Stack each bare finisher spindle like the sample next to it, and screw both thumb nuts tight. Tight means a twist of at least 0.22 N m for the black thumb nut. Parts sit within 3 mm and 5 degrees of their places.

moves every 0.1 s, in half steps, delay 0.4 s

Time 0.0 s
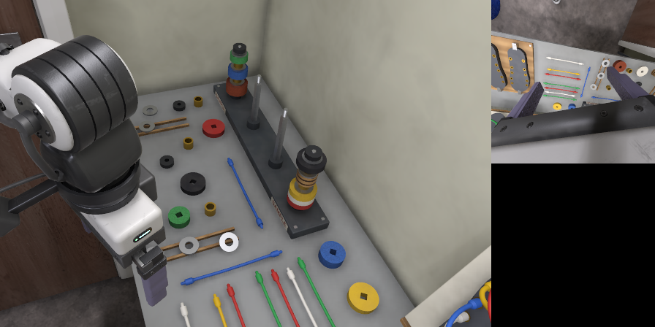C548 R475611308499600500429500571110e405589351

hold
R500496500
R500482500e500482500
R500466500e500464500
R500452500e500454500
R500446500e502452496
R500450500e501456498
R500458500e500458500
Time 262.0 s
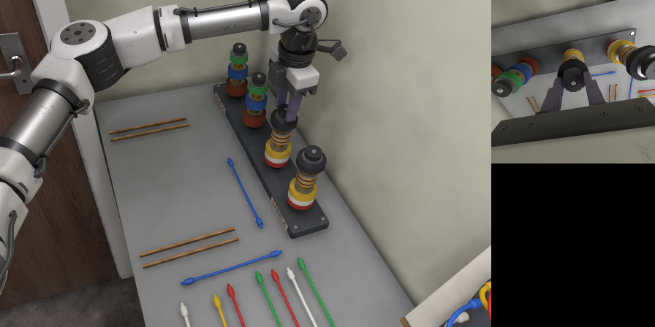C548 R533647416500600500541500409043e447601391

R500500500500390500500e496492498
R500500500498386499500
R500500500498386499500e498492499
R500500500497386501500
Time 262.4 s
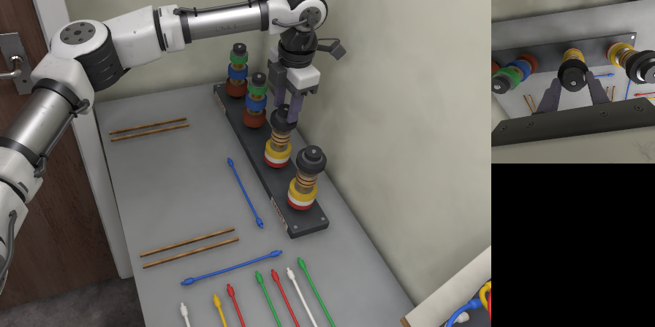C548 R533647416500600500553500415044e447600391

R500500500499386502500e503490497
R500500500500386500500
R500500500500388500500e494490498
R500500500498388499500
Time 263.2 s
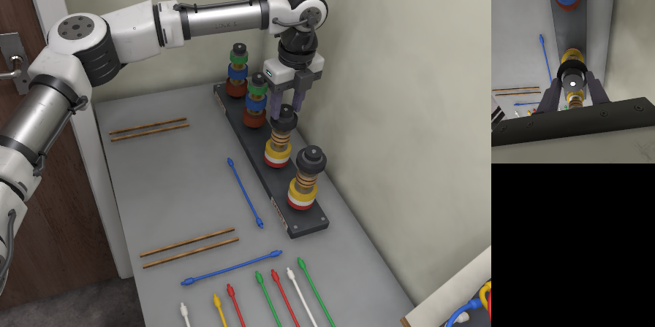C548 R533647416500600500581500559044e447598390

R500500500498386499500e501488498
R500500500498386499500
R500500500498386499500e499488497
R500500500500388500500
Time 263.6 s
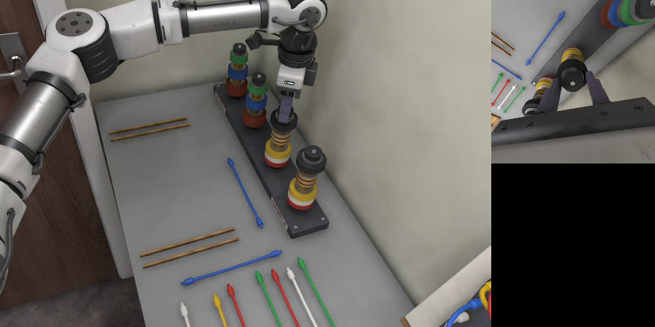C548 R533647416500600500511500599044e447596390

R500500500500388500500e502486496
R500500500498386499500
R500500500498386499500e502486496
R500500500498386499500
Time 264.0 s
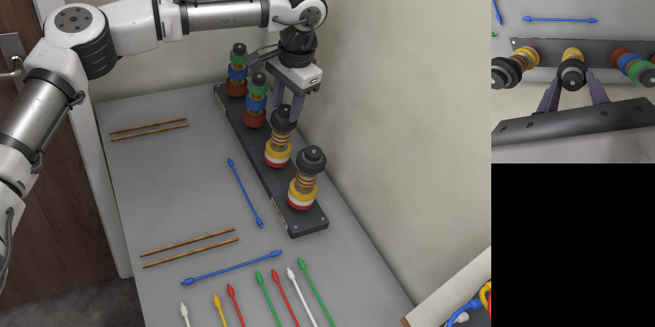C548 R533647416500600500434501575044e447594389

R500498500498386499500e504480495
R500500500498386499500
R500500500500388500500
R501500498498388499500e502484494
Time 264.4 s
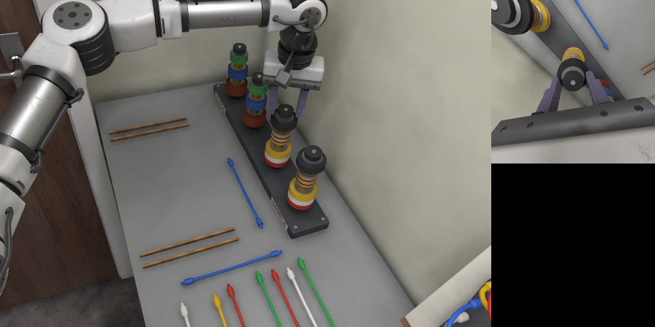C548 R533647416500600500400500502044e447591389

R501500498498386499500
R500500500500394500500
R500500500500432500500e504486495
hold
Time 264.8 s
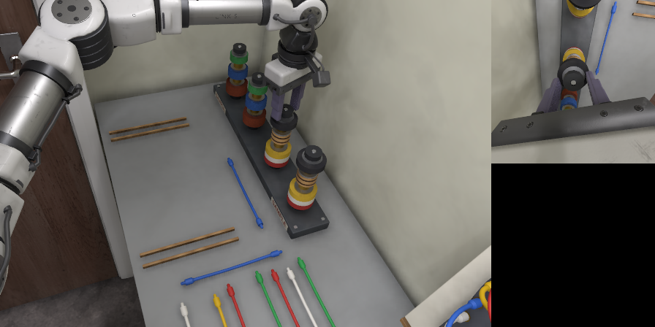C548 R533647416500600500431500427044e447588388

hold
R500500500500500500479
hold
hold
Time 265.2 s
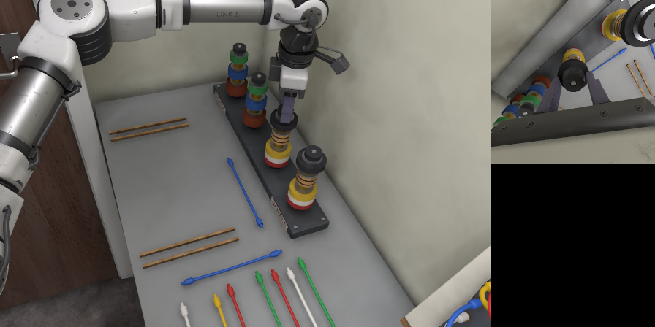C548 R533647416500600500495500400044e447585387

hold
hold
hold
R499500502500508500500
R499500502500546500500
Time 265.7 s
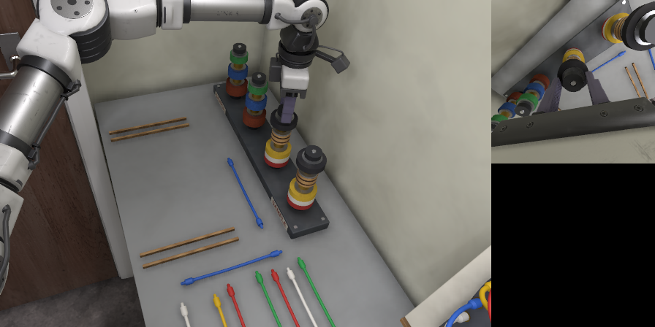C548 R533647416500600500497500400036e448584386

R499500502500588500500
R499500502500610500500e498516506
R499500502502614501500
R499500502502614501500e498512504
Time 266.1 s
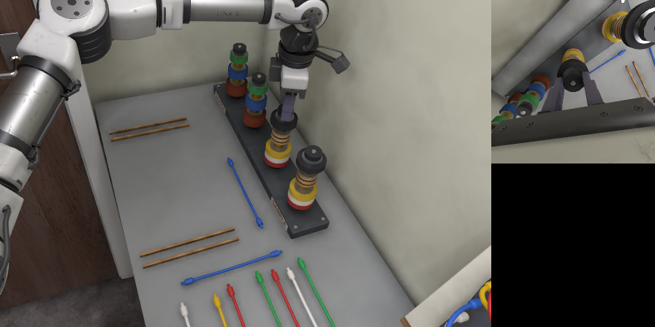C548 R533647416500600500491500400032e448584386

R499500502503614499500
R499500502503614499500e496512505
R501500503503612499500
R501500503503612499500e498512504
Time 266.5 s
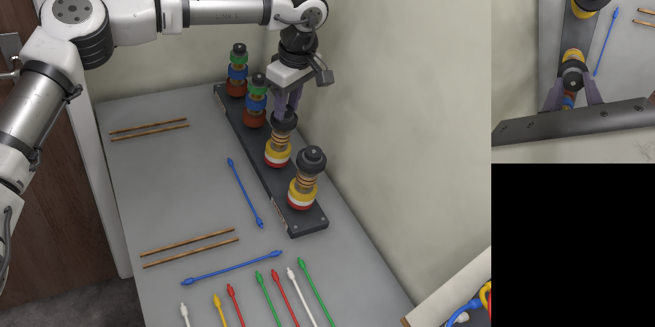C548 R533647416500600500423500436032e447588388

R501500503503614499500
R501500503503614499500e498510504
R501500503501614498500
R501500503501614498500e499508502
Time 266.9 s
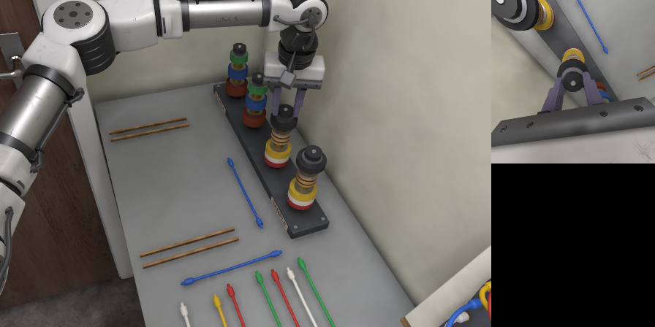C548 R533647416500600499401500514032e447591389

R501500503503614499500
R501500503503614499500e499508502
R501500503503614499500
R501500503503614499500e501508503
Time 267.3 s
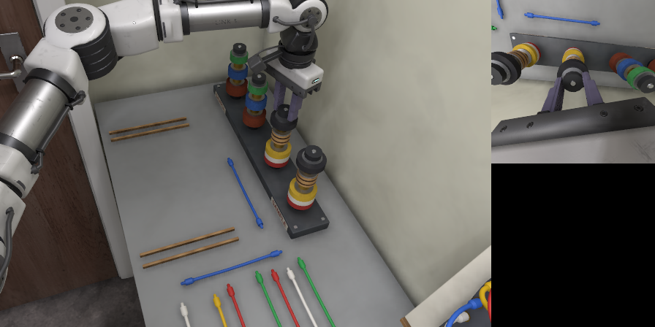C548 R533647416500600499444500583032e447594390

R501500503503614499500
R502500501503612499500e499506502
R500500500503612499500
R500500500503614499500e499504502
